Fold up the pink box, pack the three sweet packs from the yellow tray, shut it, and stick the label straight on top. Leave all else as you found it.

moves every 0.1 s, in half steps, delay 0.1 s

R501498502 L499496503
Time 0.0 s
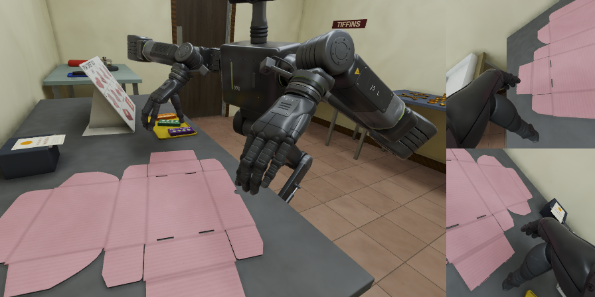C526 R458563421500600500427500432096t515488623i521606624m504606625r487607622l472604602e418511493 L522553337500600500573500568096t515512623i521394624m504394625r487393622l472396602e606543370

R502492504 L502490504
R502478504498500501500e504482505 L502476504e502482504
R500458504e508464509 L502458504498500501500e503462507
R500442504e512448512 L502442504e501450508
R502440504e514446511 L502440506e495452504
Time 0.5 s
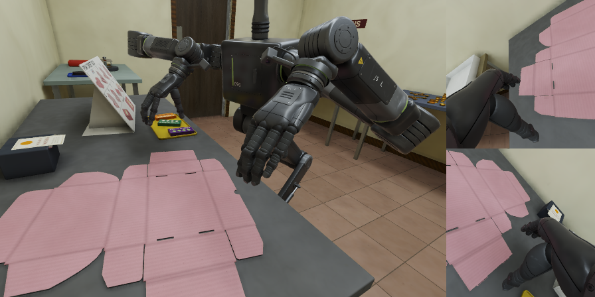C526 R458556421499600499427499432096t515488623i521606624m504606625r487607622l472604602e420505494 L523545337499600500573501568096t515512623i521394624m504394625r487393622l472396602e606536370

R501444502e513446510 L499442503e493452505
R500446500e513446510 L498446501e495452504
R499452503e510450509 L498450501e498454505
R499454503e510454509 L499454503e498458505
R499460503e509458507 L499458503e499460507
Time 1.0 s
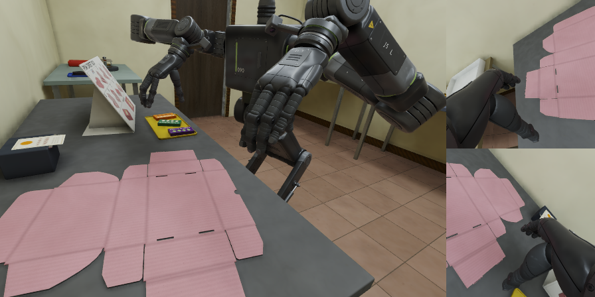C526 R458544421500600499427499432096t515488623i521606624m504606625r487607622l472604602e422494497 L523534337500600500573500568096t515512623i521394624m504394625r487393622l472396602e605527371

R499462503500500500500e509458507 L499460503e501458506
R499470503e509462505 L498468501e503460507
R499484503 Le502476506
hold
hold
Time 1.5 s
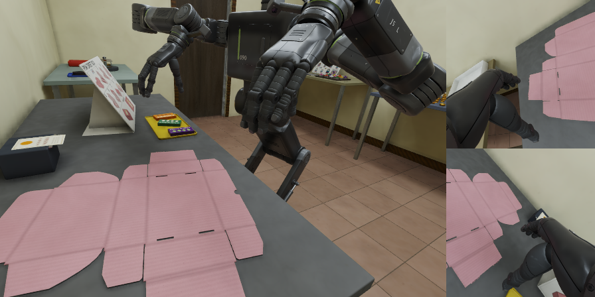C526 R458537421500600500427500432096t515488623i521606624m504606625r487607622l472604602e424485498 L523527337500600500573500568096t515512623i521394624m504394625r487393622l472396602e605518373

R501496502500500500500 L499496503500500500500
hold
hold
R499496503 B500501500
B500507498
B500517495
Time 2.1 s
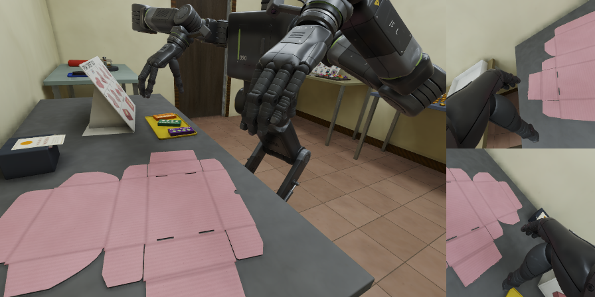C526 R458537421500600500427500432096t515488623i521606624m504606625r487607622l472604602e425485498 L522527336500600500573500568096t515512623i521394624m504394625r487393622l472396602e606518372

B499528491
B499537488
B499546486
B500553484
B500557482
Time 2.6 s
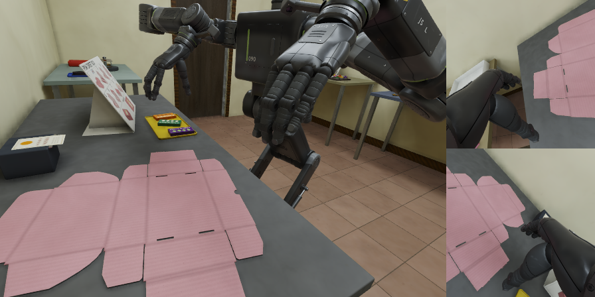C526 R468537411500600500425500434096t515488623i521606624m504606625r487607622l472604602e439485488 L529527325500600500575500566096t515512623i521394624m504394625r487393622l472396602e614518355

B500560481
B499561481
B499561481
B500559482
R500498504 B500555483
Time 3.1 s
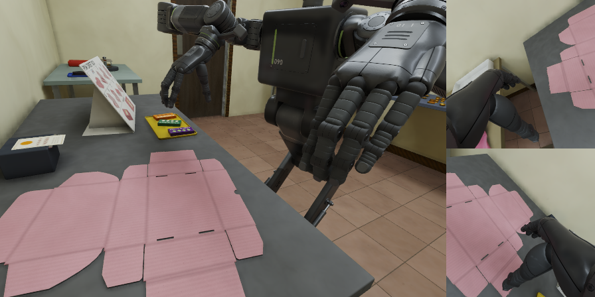C526 R484537393500600500420500440096t515488623i521606624m504606625r487607622l472604602e460485472 L539527303500600500580500560096t515512623i521394624m504394625r487393622l472396602e626518327

B500548485
B499542487
B499533490
B499522493
B500512496
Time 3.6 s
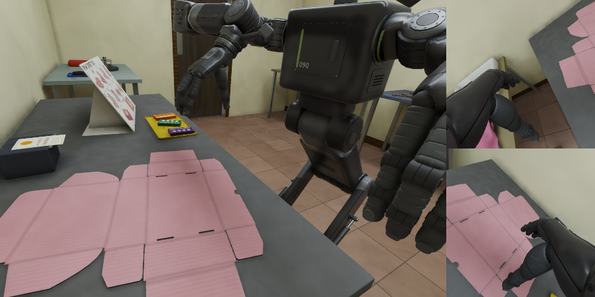C526 R494537380500600500417500443096t515488623i521606624m504606625r487607622l472604602e473485462 L545527287500600500583500556096t515512623i521394624m504394625r487393622l472396602e632518310

hold
hold
hold
hold
L506498498
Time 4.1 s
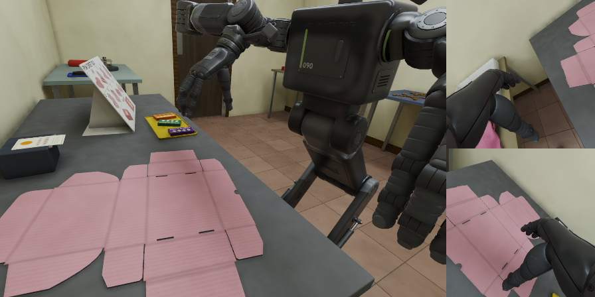C526 R495537380500600500417500444096t515488623i521606624m504606625r487607622l472604602e473485461 L545527286500600500583500556096t515512623i521394624m504394625r487393622l472396602e633518309

hold
hold
hold
hold
hold
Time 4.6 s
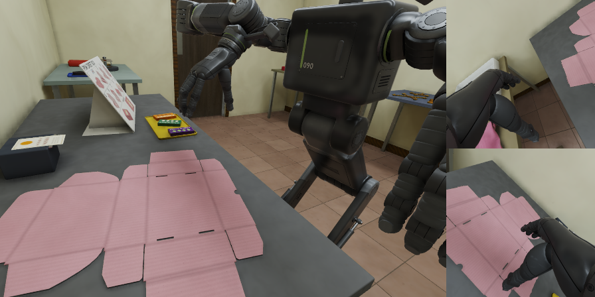C526 R495537379500600500417500444096t515488623i521606624m504606625r487607622l472604602e474485461 L545527286500600500583500556096t515512623i521394624m504394625r487393622l472396602e633518309

hold
hold
R506500499498500496500
R513506494495502489500
R522510490493504479500
R532514484491506469500e499520498
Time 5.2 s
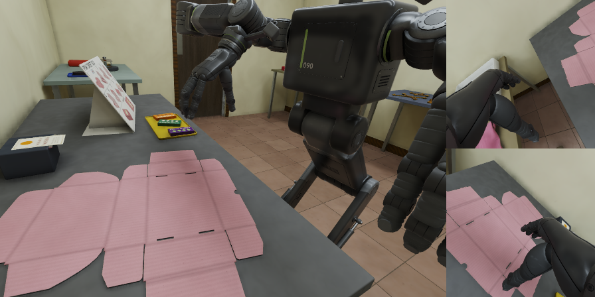C526 R498538377507600498417504445096t515488623i521606624m504606625r487607622l472604602e473487461 L545527286500600500583500556096t515512623i521394624m504394625r487393622l472396602e633518309

R542516477487510460500e499524498
R553514471485512450500e499532498
R559512466483516440500e498542501
R563502460479520433500e499548503
R565492454477526423500e502552504
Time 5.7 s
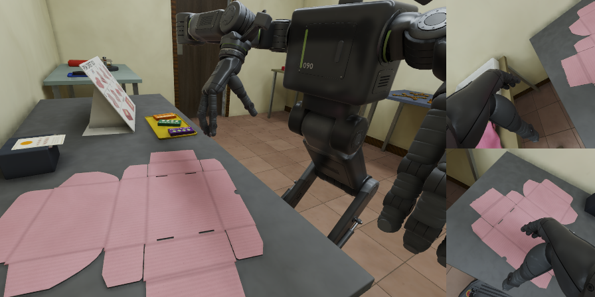C526 R512541369548586482420535452096t515488623i521606624m504606625r487607622l472604602e473496461 L545527286500600500583500556096t515512623i521394624m504394625r487393622l472396602e633518309

R565476450478530414500e504556505
R554462444478536405500e506562508
R539446439478544394500e508570509
R513434435479550387500e512574512
R483424435482554379500e515576515
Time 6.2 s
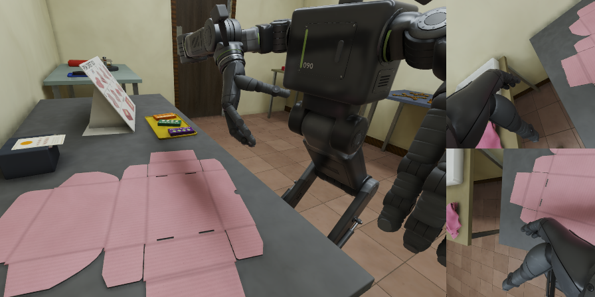C526 R525531354583529452450578462096t515488623i521606624m504606625r487607622l472604602e474507462 L545527286500600500583500556096t515512623i521394624m504394625r487393622l472396602e633518309

R448420440482558373500e521578517
R415428450482560368500e524580520
R391444464484558372500e527574521
R381462477482556377500e529570518
R382484490482554383500e531564515
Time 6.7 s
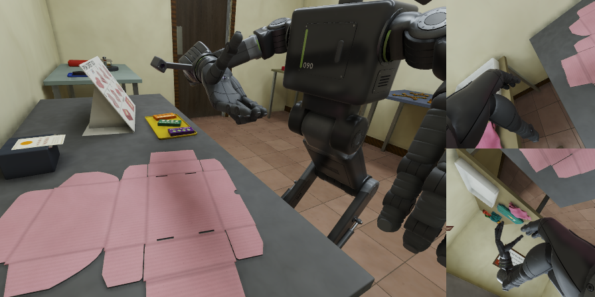C526 R506511340533448422528585455096t515488623i521606624m504606625r487607622l472604602e479526466 L545527286500600500583500556096t515512623i521394624m504394625r487393622l472396602e633518309

R392508501483552390500e532560512
R397528510487552394500
R405544517492550392500
R421546523493544389500
R438550527493540383500e515522495
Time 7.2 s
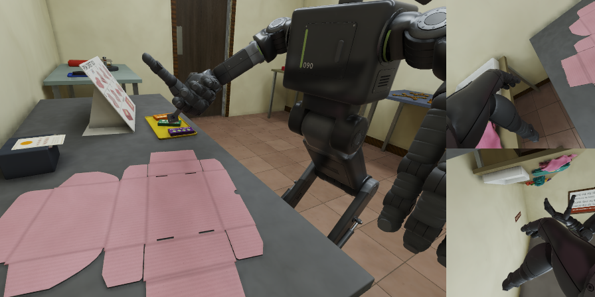C526 R476516341444451433560533427096t515488623i521606624m504606625r487607622l472604602e486539468 L545527286500600500583500556096t515512623i521394624m504394625r487393622l472396602e633518309

R452550530490538380500e509514492
R459550537488538381500e508508492
R458554549487542386500e508510494
R451560563485550391500e511512500
R441566580486558397500e511516506
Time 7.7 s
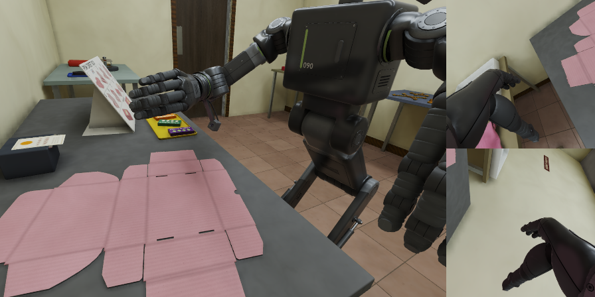C526 R461535353413533465525469408096t515488623i521606624m504606625r487607622l472604602e490544468 L545527286500600500583500556096t515512623i521394624m504394625r487393622l472396602e633518309

R438564592485564404500e513516510
R441566604485568411500e515518513
R452562606486568417500e515518513
R467560604488566427500e515518513
R479556598490564432500e513516514
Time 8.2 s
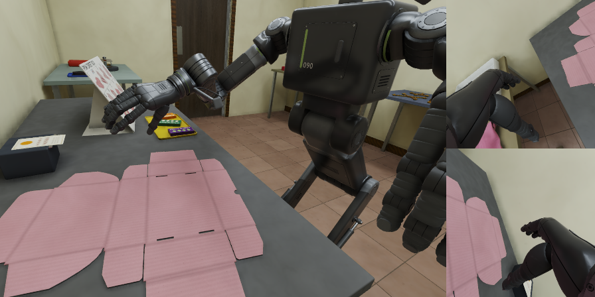C526 R450554378450587497448467421096t515488623i521606624m504606625r487607622l472604602e493548472 L545527286500600500583500556096t515512623i521394624m504394625r487393622l472396602e633518309

R490548592492560440500e512514512
R497540584494554446500e512512512
R504534575495548454500e511512510
R509528566498542460500e508508509
R511524556499536468500e506508508
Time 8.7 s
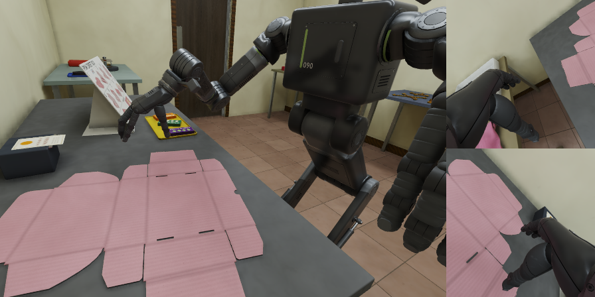C526 R451565398494600504411496455096t515488623i521606624m504606625r487607622l472604602e496552475 L545527286500600500583500556096t515512623i521394624m504394625r487393622l472396602e633518309

R509516546500530474500e505506507
R510512537500524480500e504504505
R507506527500516485500
R505504517500510491500
hold
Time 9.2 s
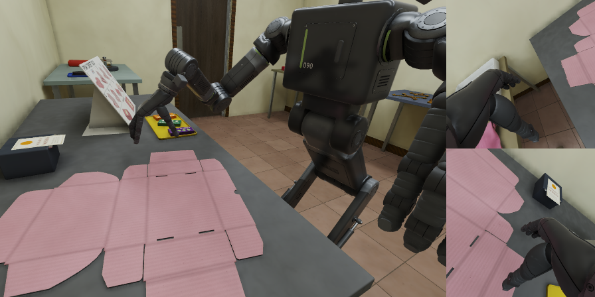C526 R454568406511599503405512473096t515488623i521606624m504606625r487607622l472604602e497553477 L545527286500600500583500556096t515512623i521394624m504394625r487393622l472396602e633518309

hold
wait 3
R500496504
hold
hold
hold
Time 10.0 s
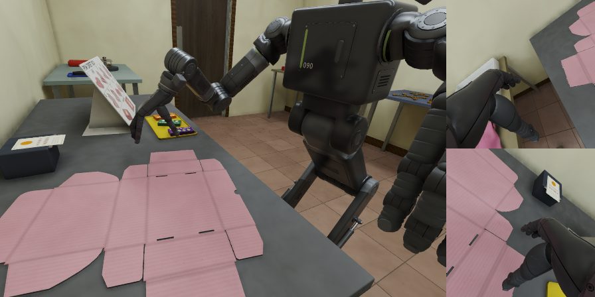C526 R454568406512599503404512473096t515488623i521606624m504606625r487607622l472604602e497553477 L545527286500600500583500556096t515512623i521394624m504394625r487393622l472396602e633518309

R500504504t500504501i500496501m500496500r500496500l500497502 L466524512501504497500t500496501i500504501m500504500r500505500l500503502
R499508507t500510501i500490501m500490500r500490500l500493504 L433550522501510497500t500490501i500510501m500510500r500510500l500507504
R498512510t500506502i500495501m500496500r500494500l500495502 L409570531502514495500t500493502i500504501m500504500r500506500l500505502
R496512511t500519503i500491502m500494501r500493500l501495502 L406568530500514496500t500481503i500509502m500506501r500506500l501505502
R498512510t500504500i500497500m500496500r500497500l500498501 L406570530500514496500t500497500i500503500m500504500l500502501
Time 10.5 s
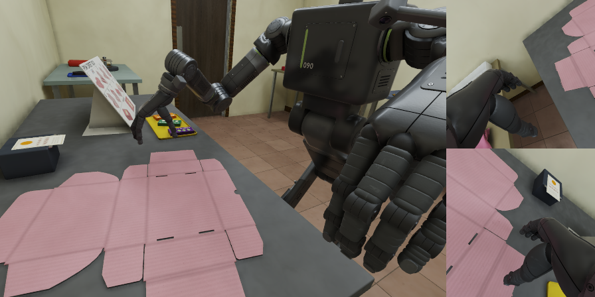C526 R454570407512599503404512473088t515496625i521598626m504600625r488599622l472597606e498553479 L533537290503600501586497551088t515504625i521401626m504401625r487401622l472403606e619525310

R500512509t500499498r500497500 L408570529501512497500t500502498i500502499r500503500
R500510509t500494498m500498500 L411570530503512497500t500506498i500499499
R500510509t500508501i500496501m500496500 L411568530503512497500t500492501i500504501m500504500
R498510510t501525500i500487501m500492500 L410568528500514496500t501475500i500513501m500508500
R500512509t500498499i500501499m500500499 L410570528500514496500t500497500i500501500m500501500
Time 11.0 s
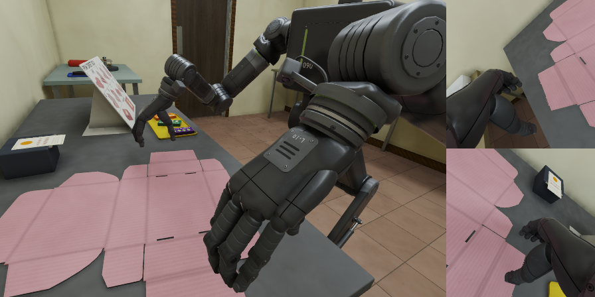C526 R453573409512599503404512473072t515505626i521592626m504593626r488595622l472596607e499554481 L510555297507600503591492540073t515495626i521408626m504407625r488405622l472404607e600532315

R500512509m500503500 L409570531501514497500t500510499i500495499m500497500
R500510509 L411570530501512497500
R498510510 L412566527501512497500t500508499
R500508509t500498500 L419562524501512497500
R501506506 L446540517
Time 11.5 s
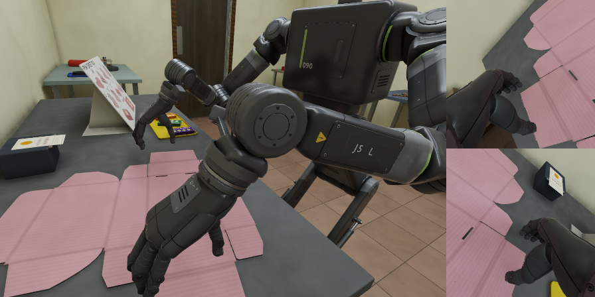C526 R452576410512599503404512473079t515500624i521594625m504594625r488595622l472596607e500555483 L490571303511599503595488530078t515500625i521406626m504406625r488405622l472404607e583534322

hold
hold
hold
L503498501500500500500
L501498502
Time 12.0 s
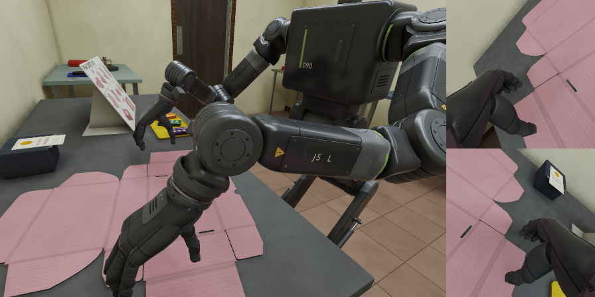C526 R453577411512599503404512473080t515499624i521594625m504594625r488595622l472596607e500555483 L483576305512599503595488527079t515501624i521406626m504406625r488405622l472404607e576534326

R500500500 L501500502
R502514499 L502514499
R502530499 L502532499
R502540499 L502540499
R502538499 L502536499
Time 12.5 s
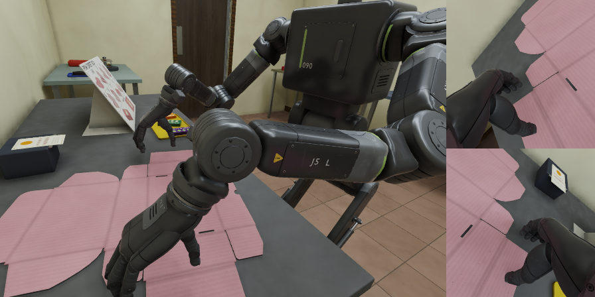C526 R452581411512599503404512473080t515499624i521594625m504594625r488595622l472596607e502557484 L483581305512599503595488527079t515501624i521406626m504406625r488405622l472404607e576535327

R504530500 L503528501
R505522502 L503522503
R505512502 L503512503
hold
R503504501502500499500 L503502501
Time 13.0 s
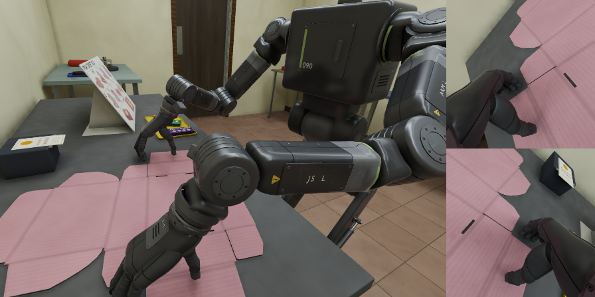C526 R453586411511599503404511473080t515499624i521594625m504594625r488595622l472596607e504558485 L483587305511599503596488527079t515501624i521406626m504406625r488405622l472404607e576537328

hold
hold
R521500508 L525500507m500499500
R541500515501498497500 L546498515
R558500523 L569498524502498499500
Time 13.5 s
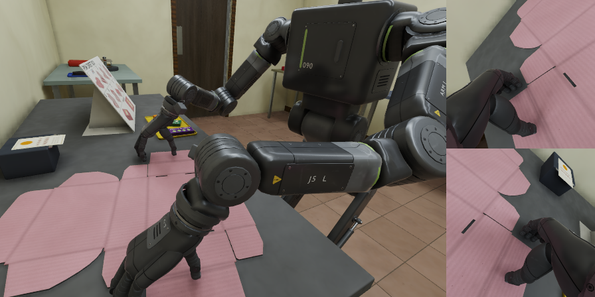C526 R454586411511599503404511473081t515499624i521594625m504595625r488595622l472596607e505559486 L485587305511599503596488527080t515501624i521406626m504405625r488405622l472404607e580539327

R560500528501496497500 L577498532502496499500
R557500532499494498500 L580498539502494499500m500501501e582522482
R552500534499492498500 L577498543499494498500
R546500537501492497500e514498548 L574498544499492498500
R542500536501492497500 L571498548502490499500
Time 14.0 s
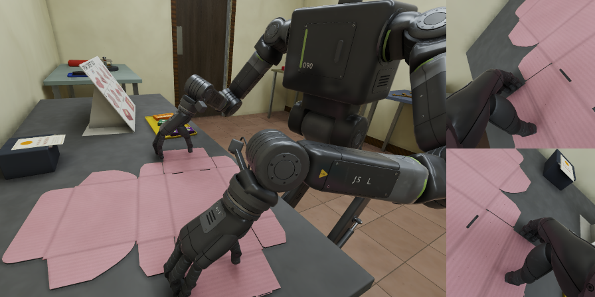C526 R468586418511599503406511468081t515499624i521595625m504595625r488595622l472596607e511561496 L503586314511599503594489531080t515501624i521406626m504405626r488405622l472404607e600545324

R540500537502490499500 L572498550502490499500
R538500538502490499500m500498500 L570500550502490499500
R535500540501488497500 L570500550501490497500
R529500536499490498500 L565498548501490497500
R518500523 L542500532m500500499
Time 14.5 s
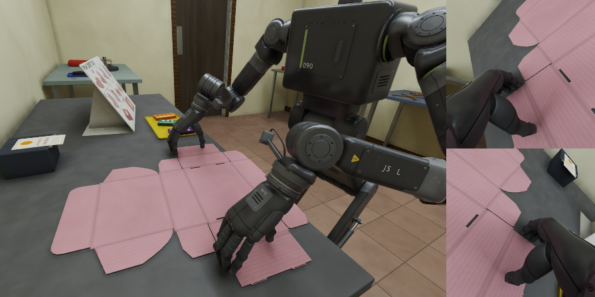C526 R477586427511599505409512460080t515499624i521595625m504594625r488595622l472596607e515559509 L521586326511599505591488539080t515501624i521406626m504405626r488405622l472404607e616548324

R508500509
L502500499
hold
Rm499501500 L500498500500500500500
Rm499502501
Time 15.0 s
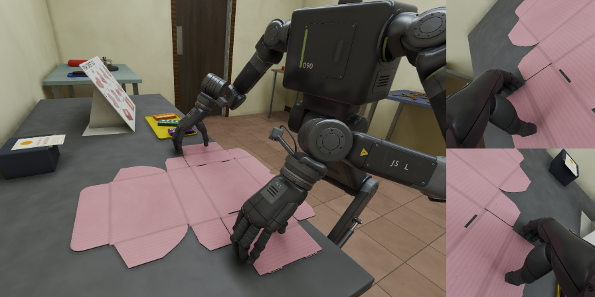C526 R478586429511599505410512459080t515499624i521595625m504593625r488595622l472596607e516558510 L524586329511599505590488541080t515501624i521406626m504406625r488405622l472404607e618548324

hold
hold
Rm500502500 L497500499
R496500500m500503500 L495500498 B499500500
R489500496 L489500496 B496501500
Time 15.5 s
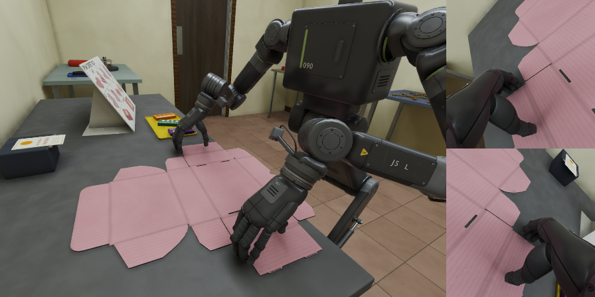C526 R478586429511599505410512459080t515499624i521595625m504593626r488595622l472596607e516558510 L524586329511599505590488541080t515501624i521406626m504406625r488405622l472404607e618548324

R484500494 L486498493 B492501500
R483500490m500503500 L483498492 B489502499
R478500490 L480498489 B488502499
R475500487 L474498490 B486503499
R470500487 L472498486 B485503500
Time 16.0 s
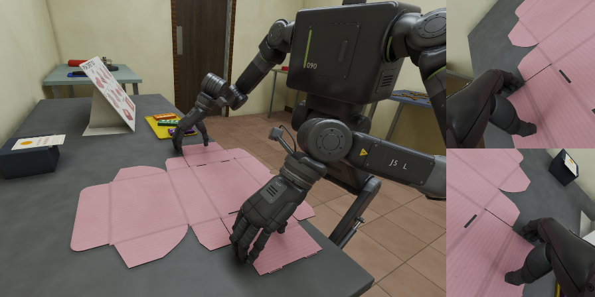C526 R478586429511599505409512459081t515499624i521595625m504595625r488595622l472596607e518558509 L524587329511599505591488541080t515501624i521406626m504406625r488405622l472404607e618549327

R470500487500498500500 L470498487 B485503500
R472500486 L473498488 B486502500
R475500487 L476498489 B487502499
R477500488m500501500 L478500490 B488502499
R483500492 L483500492 B491502499
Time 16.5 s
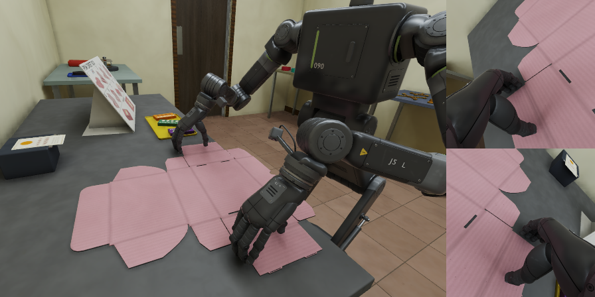C526 R478586429511599505410512459081t515499624i521595625m504596625r488595622l472596607e522558508 L524586329511599505591488540080t515501624i521406626m504406625r488405622l472404607e618548330

R489500494 L489498494 B494501500
Rm500499500 L494498496
hold
R498500501
Rm500499500
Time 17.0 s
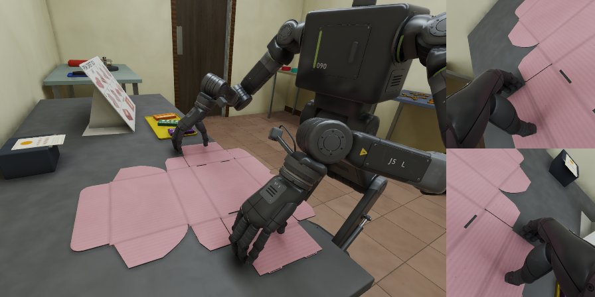C526 R478586429511599505410512459081t515499624i521595625m504594625r488595622l472596607e522558508 L524586329511599505591488541080t515501624i521406626m504406625r488405622l472404607e618548331

hold
hold
R515498509500498500500 L522498515500498500500
R528498519500496500500 L542498527500496500500
R538498527500494500500m500500501 L559498535500494500500
R541498528499494498500 L564498538500492500500
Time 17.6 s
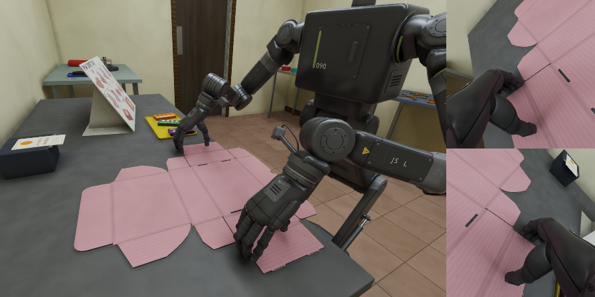C526 R481586431510599505410512457081t515499624i521595625m504594625r488595622l472596607e524558512 L529586332511599505590488542080t515501624i521406626m504406625r488405622l472404607e624549331

R540500526499494498500 L562500537500492500500
R534498522500494500500 L554496533500494500500
R516480513 L528478519
R498456501 L504456505
R486434493 L489436494
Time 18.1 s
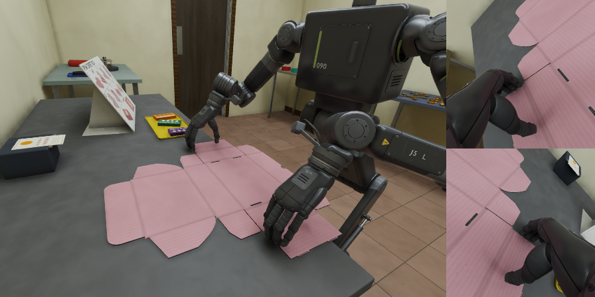C526 R488584437510599505412511453081t515499624i521595625m504595626r488595622l472596607e526556517 L540584339510599505588489547080t515501624i521406626m504406625r488405622l472404607e632549331

R488432492m500500499 L489432494
R494452496 L492450497
hold
R501496502
hold
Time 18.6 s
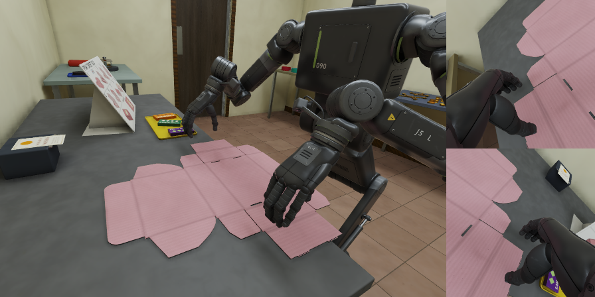C526 R486573435510599505412512453081t515499624i521595625m504594625r488595622l472596607e521554514 L539573338510599505588488546080t515501624i521406626m504406625r488405622l472404607e628547329

R500498500
hold
hold
R501500497
hold
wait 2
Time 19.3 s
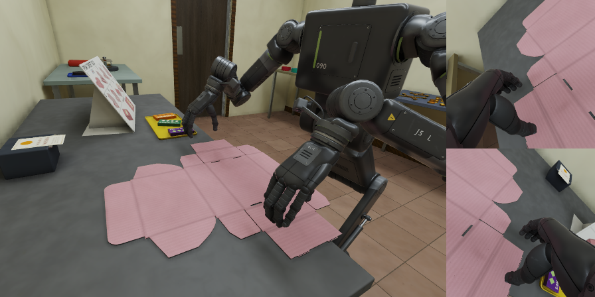C526 R487573435510599506412512453081t515499624i521595625m504594625r488595622l472596607e521555514 L539573338511599505588488546080t515501624i521406626m504406625r488405622l472404607e628547329

R500498500 Le497510508
Le493532529
Le487550549
Le481558563
Le477554567
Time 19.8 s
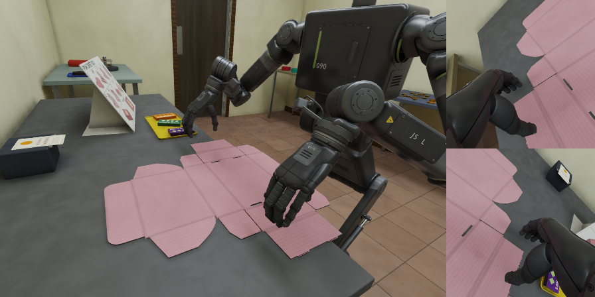C526 R486573435510599506412512453081t515499624i521595625m504594625r488595622l472596607e521555514 L539573338510599506588488546080t515501624i521406626m504406625r488405622l472404607e627552334

Le474550570
Le470546572
Le476532554
hold
hold
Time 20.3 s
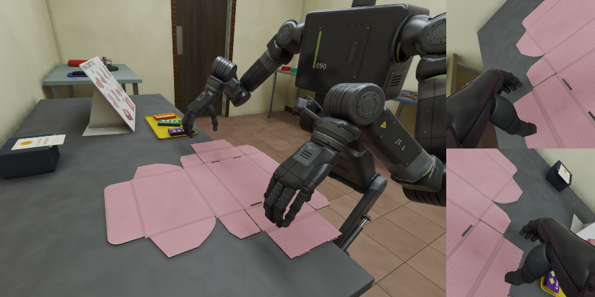C526 R486573435510599506412512453081t515499624i521595625m504594625r488595622l472596607e521555514 L539573338511599506588488546080t515501624i521406626m504406625r488405622l472404607e620564351

hold
L502498499500498500500t502499500i500498499
Lt525484501i501491498m500493501r500498500
L500498500t551458491i503470488m500480499r499488498l498496498
Lt553433472i504462480m500458489r497469490l495489494
Lt524422456i504466477m500453480r496461483l491479484
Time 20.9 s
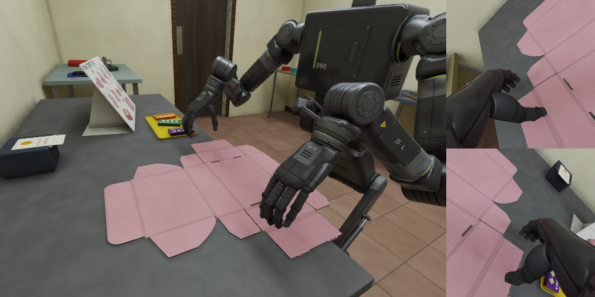C526 R486573435510599506412512453081t515499624i521595625m504594625r488595622l472596607e521555514 L539573338511599506587488547067t567461616i524377615m504381623r486389619l470401605e620564351

Lt489435459i503480483m500470483r497471484l490478482
Lm501486489r498486489l493485486
Lt489488492i501496496m501494493r499491491l497493493
Lt493496498m500496496r499494494l499497496
Rt502501501i500501500 Ll499498497
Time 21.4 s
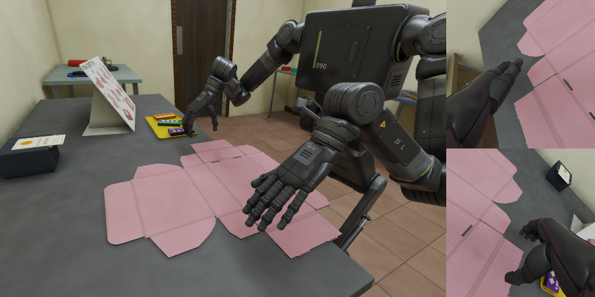C526 R486573435510599506412512453081t515499624i521595625m504594625r488595622l472596607e521555514 L539573338511599506587488547031t559398575i527356597m505347603r483356598l461379588e620564351

Rt524513501i501512497m500507501r500502500
Rt550541491i503527490m500521499r499512498l498504498 Ll500498498
Rt553566473i504534483m500544488r497532490l495511494
Rt526578457i504529482m501547479r496539483l491521484
Rt492566457i502517487m501532480r497529484l490522482
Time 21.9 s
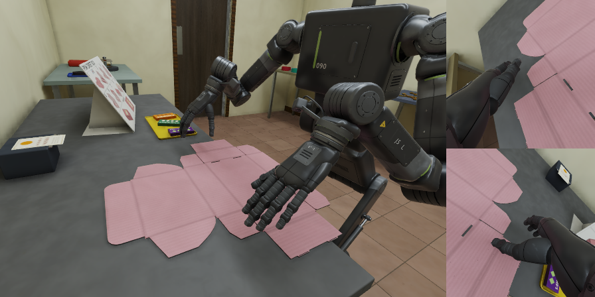C526 R486573435510599506412512453056t577564600i525631609m504639615r485627612l467607601e521555514 L539573338511599506587488547030t555396574i527356597m504346602r482355597l461377585e620564351

Rt480540474i501509492m500513489r498513490l493515486 Ll500500499
Rt486516490i501508492m500505495r499508492l497507493
Rt492504499r499506494l499503496
R496502502496492502500t496501501l499502497 L502502499500508500500
R485510506488470507500 L503510501499528503500
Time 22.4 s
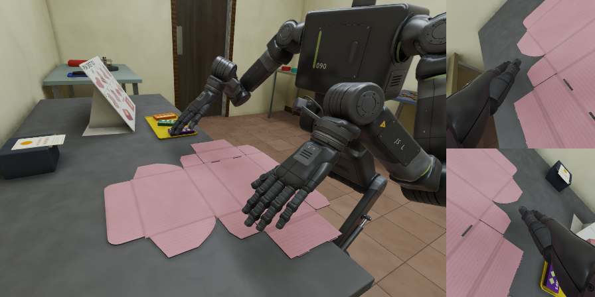C526 R486573435510599505413511452030t557603574i527644597m504653602r483645598l461621587e521554514 L539573338511599505588488546030t555396574i527356597m504346602r482355597l460377585e621564350

R472518512481452511500t496502500l500502498 L506516504496548506500l500500501
R469520514478444514500t500500499 L509520507497556508500
R469520514476442515500 L512522508498556510500
R469522514474440516500 L517524508498556512500
R467522514474440516500l500500499 L522526510501558513500l500500499
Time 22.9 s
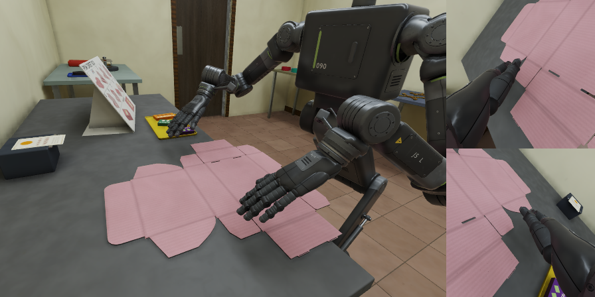C526 R479579437500599489444491418030t557603574i527644597m504654602r482645598l461623585e525545532 L541578340505600499600495503030t555396574i527356597m504346602r482355597l461377585e632562346

R467520514476444515500t499501501 L527528512503558516500e557490495
R466520512478448514500t498501501l499500500 L532530514506558519500l499500500
R468518512479454511500t499500500e493500494 L539534520509558520500
R472516510481458511500t501500500 L545538524511558521500
R480510504484466509500t501500500 L552542530515558524500
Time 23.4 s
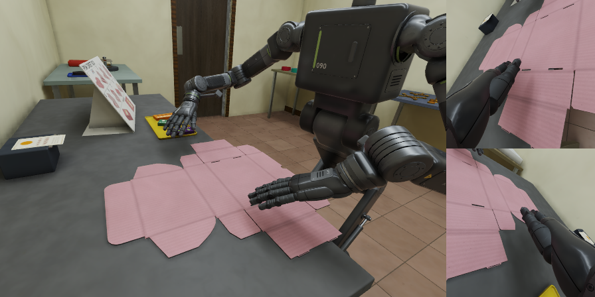C526 R471583440498596472482472406029t555604574i527644597m504653602r482645598l460623585e523538536 L547585344492600504591509459030t555396574i527356597m504346602r482355597l460377585e643560345

R486506502490476507500 L558542534518556527500e547498519
R494502501495488504500 L567542543525554528500l500500499e543504529
R498500501t501499500l500500499 L570540557531548530500
Rt501500500 L577538571535540531500
Rt499500500 L582538582536532528500
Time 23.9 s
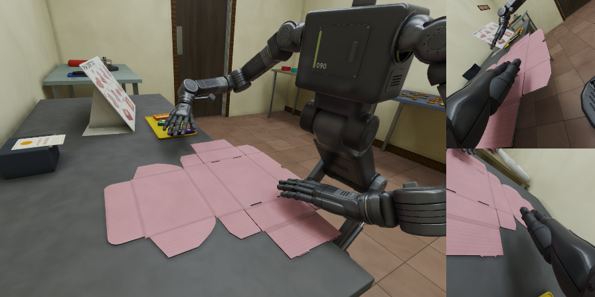C526 R469584440498594466496466406030t556604574i527644597m504653602r482645598l460623585e523542532 L565596358473590534556543429030t555396574i527356597m504346602r482355597l460377585e657560353

Rt499500500 L585534585532520523500
L586532587528510519500l500500501
Rl500500501 L587530591524504516500
L575538587523500514500
L541566574521498513500
